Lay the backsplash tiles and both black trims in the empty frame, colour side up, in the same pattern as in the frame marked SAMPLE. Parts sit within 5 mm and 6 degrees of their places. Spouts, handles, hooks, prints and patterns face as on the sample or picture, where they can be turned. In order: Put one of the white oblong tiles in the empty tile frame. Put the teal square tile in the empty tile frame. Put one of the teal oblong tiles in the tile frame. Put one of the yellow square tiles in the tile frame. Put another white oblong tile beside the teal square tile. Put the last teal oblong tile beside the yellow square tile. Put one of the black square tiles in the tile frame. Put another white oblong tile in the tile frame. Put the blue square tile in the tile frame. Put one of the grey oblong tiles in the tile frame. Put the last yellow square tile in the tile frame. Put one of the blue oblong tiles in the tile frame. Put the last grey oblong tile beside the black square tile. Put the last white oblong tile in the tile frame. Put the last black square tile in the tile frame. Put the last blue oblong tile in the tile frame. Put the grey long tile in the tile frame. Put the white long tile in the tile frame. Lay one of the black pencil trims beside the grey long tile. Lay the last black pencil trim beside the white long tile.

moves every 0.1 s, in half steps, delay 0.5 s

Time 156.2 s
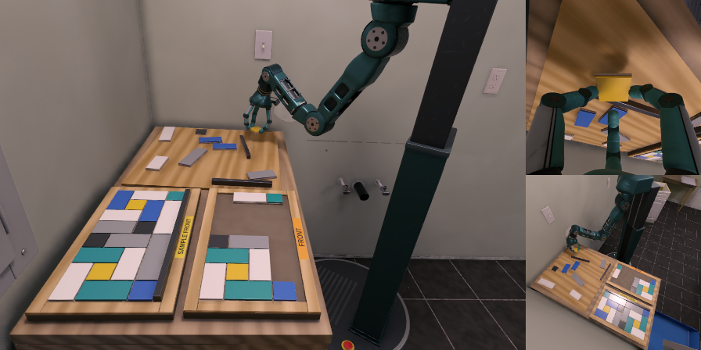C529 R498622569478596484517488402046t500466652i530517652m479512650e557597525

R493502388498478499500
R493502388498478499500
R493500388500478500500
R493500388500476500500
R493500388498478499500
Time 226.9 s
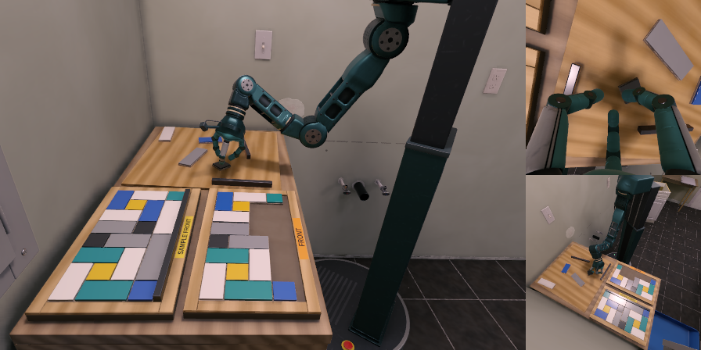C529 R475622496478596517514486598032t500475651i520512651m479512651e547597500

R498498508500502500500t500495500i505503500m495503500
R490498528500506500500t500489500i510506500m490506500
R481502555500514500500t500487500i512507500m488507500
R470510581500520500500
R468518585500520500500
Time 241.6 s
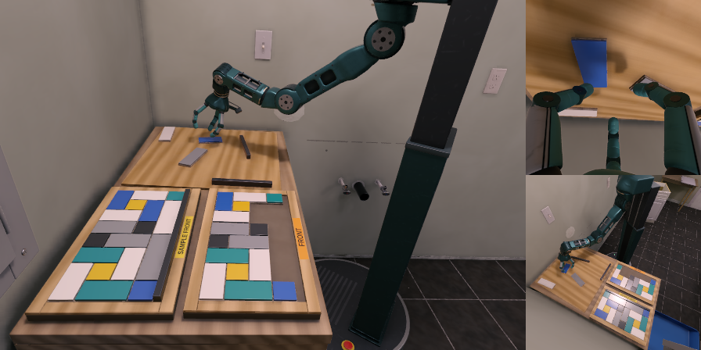C529 R451622557461591486479476405068t500458652i537521652m463521652e529577523

hold
hold
R502516501
R504532499
R504536499
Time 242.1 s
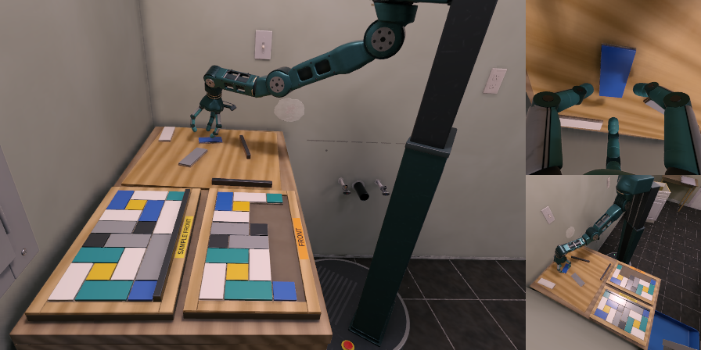C529 R448627565475596490486486402068t500458652i537521652m463521652e521564527

R502528499
R500518500
R500514500t500502500i498499500m502499500
R502508501t500508500i493496500m507496500
Rt500511500i490494500m510494500
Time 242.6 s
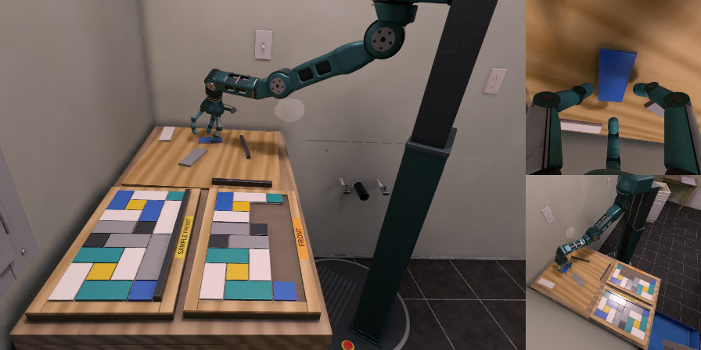C529 R449630565474596490486486402068t500458652i537521652m463521652e521565527

R503506503t500511500i490494500m510494500
Rt500499500i499500500m501500500
Rt500501499i496498499m502499499
Rt500503498i494497498m502499498
Rt500508498i492495498m506496498
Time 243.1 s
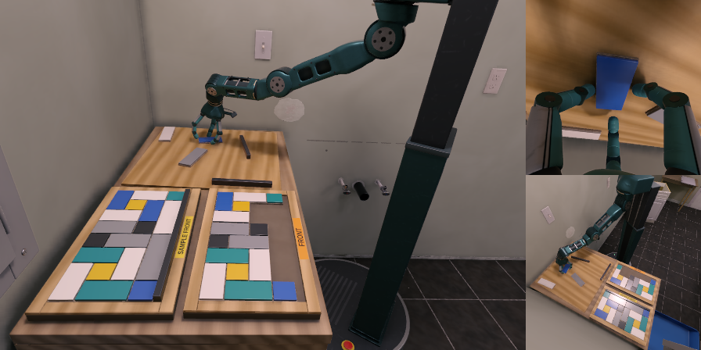C529 R449634565474596490486486402060t500462652i534519652m467519652e521564527

R502504501
Rt500507499
hold
hold
R502498501
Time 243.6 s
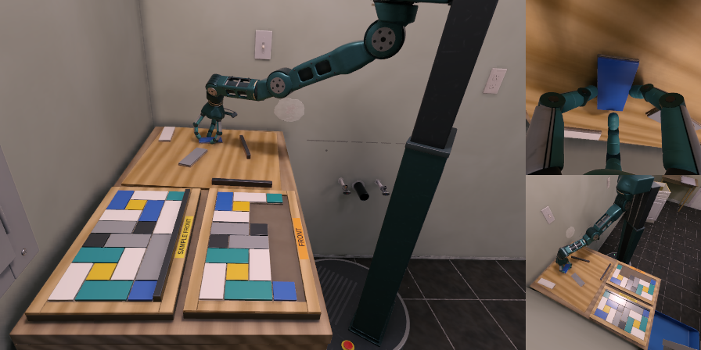C529 R449634565474596491486487402052t500465652i531518652m473516651e521565527

R502490501
R500478500
R501464496
R508458479500494500500
R518458455500486500500
R532464428498480499500
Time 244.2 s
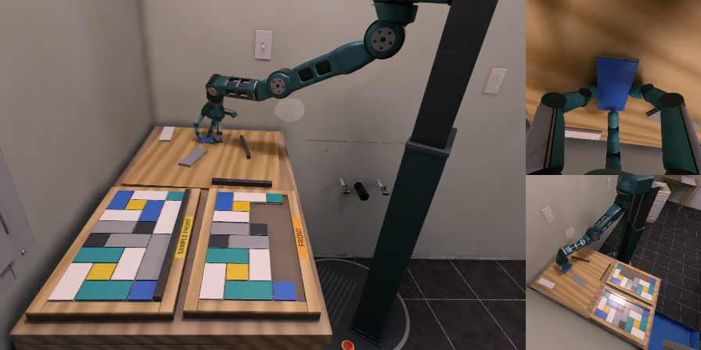C529 R450634565474596491486487402047t500466652i531518652m478513650e521565527

R541470412498474499500
R543480402500470500500
R545490398500470500500
R545496398498470499500
R545498398498470499500
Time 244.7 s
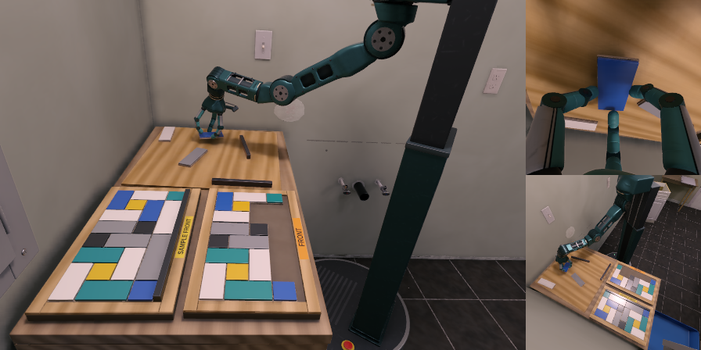C529 R451626561475596490490487401047t500466652i531518652m478513650e525572524

R545500398500470500500
R545500398500470500500
R545500398498470499500
R543500398498470499500
R545500398499470498500
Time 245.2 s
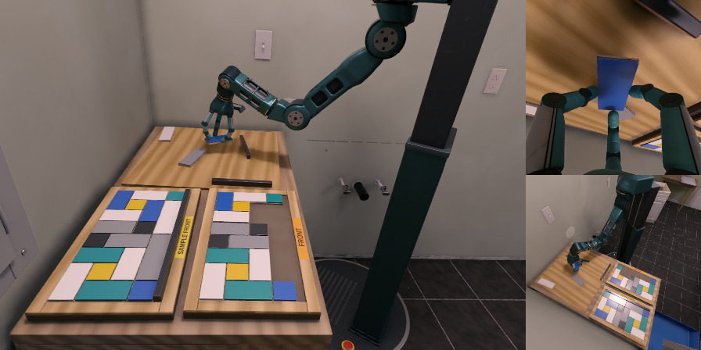C529 R463622537478596484514486402047t500466652i531518652m478513650e537588512

R544498400499470498500
R545500398498470499500
R545500398500472500500
R545500398500472500500
R544498400498470499500
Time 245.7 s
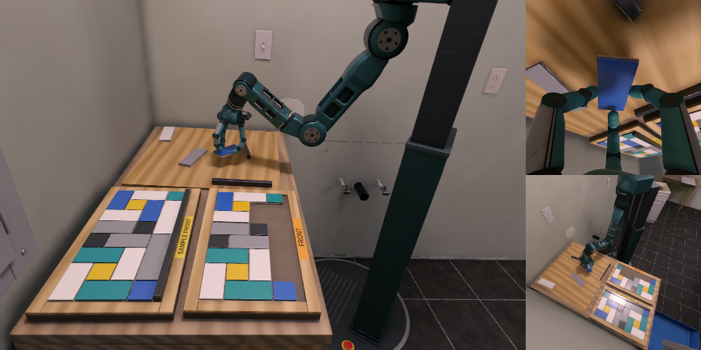C529 R475622511482596478539487409047t500466652i531518652m478513650e548597501

R544500400498470499500
R543500398498470499500
R545500398500470500500i491496497
R545500398498470499500
R544500400498472499500i491496497
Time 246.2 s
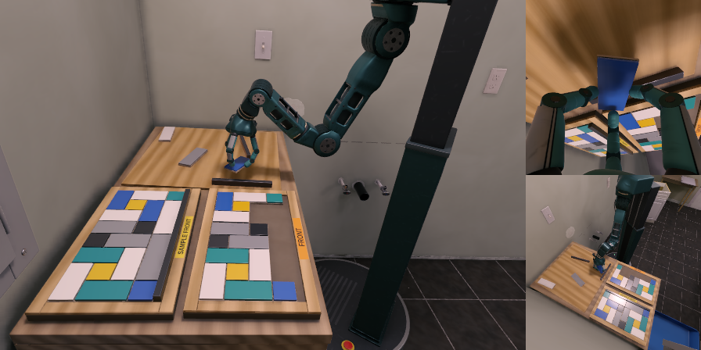C529 R487621485489596475561487422047t500466652i531518652m478513650e558601493

R545502398498472499500i491496498
R544506400500470500500i492497498
R541510403500472500500i492497498
R534516420499476498500i491496498
R524518444498484499500i491496498
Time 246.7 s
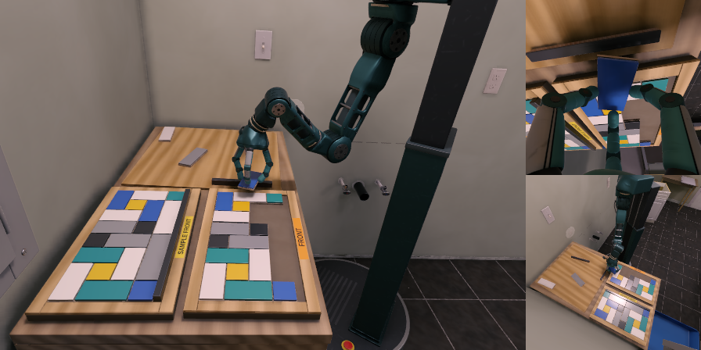C529 R499622459496596473579487441047t500466652i530518652m478513650e564603486

R512512472498492499500i491497498
R505504491i491497498
Ri491497498
Ri491497498
R499500502i491497497
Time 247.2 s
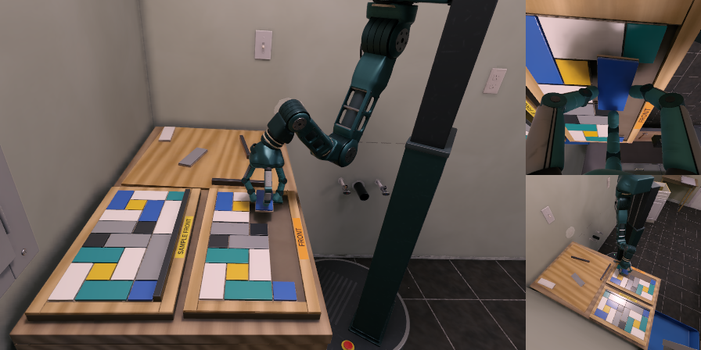C529 R510624434503596473591487461047t500466652i531518652m478513650e567602478

R498506501502500499500i491497497
R497512503504500499500i491497497
R498514501i491497498
R499514502i492497498
R500514500i492497498
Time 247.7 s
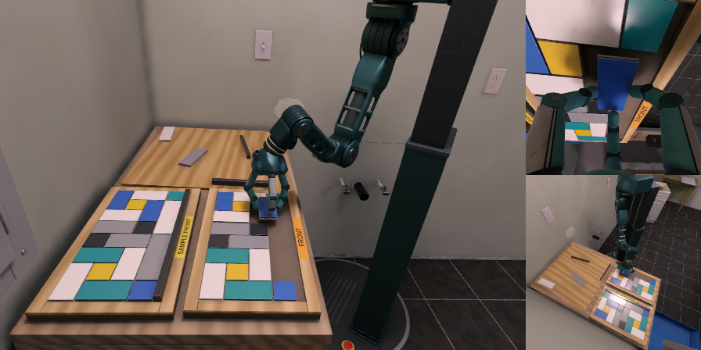C529 R512626430504596472593486465047t500466652i531518652m478513650e567602478

R500512500i491497498
R500510500i491497498
R500506500t500504499i493498499
R500504500t500501500i498499500
Rt500499500i501500500
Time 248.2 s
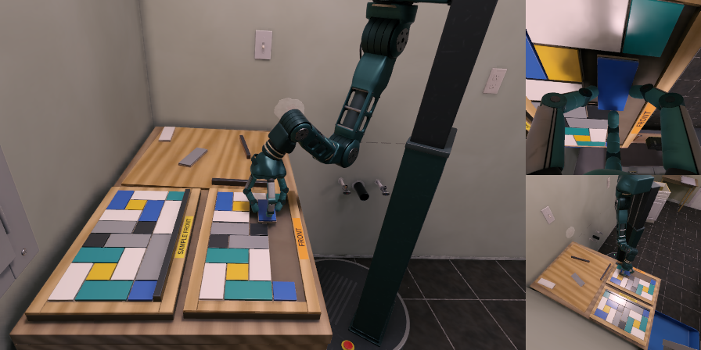C529 R511629431504597474593486465047t500466652i531518652m478513650e568603478

Rt500499500m499501500
Rt500498499i501501499m498501500
Rt500498499i502501499m497502500
Rt500496500i504502500m496502500
Ri503502500m494503500
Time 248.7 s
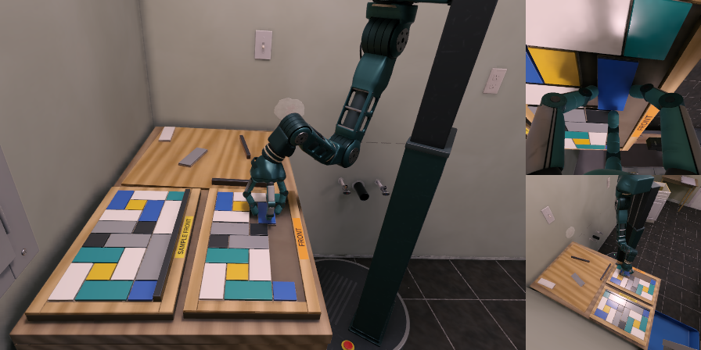C529 R511631431504597474593486465048t500465653i531518653m478513650e569603479

Ri501500500m493504501
Rm493504502
hold
Rm497502501
hold
R501498498
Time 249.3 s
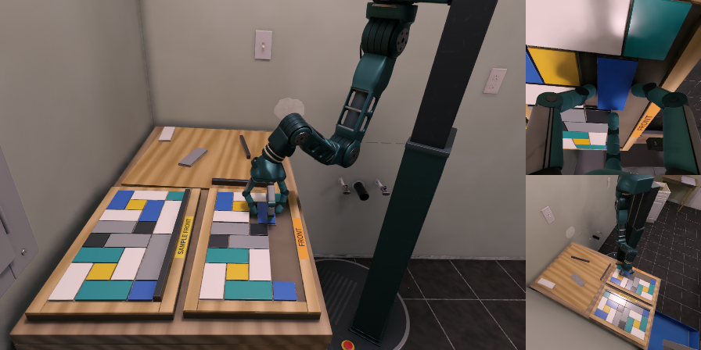C529 R511631431504597474593486465055t500461652i534520652m474515650e569603479

hold
hold
hold
R501498498500500508500
R502496494499500518500
R504496495499498525500
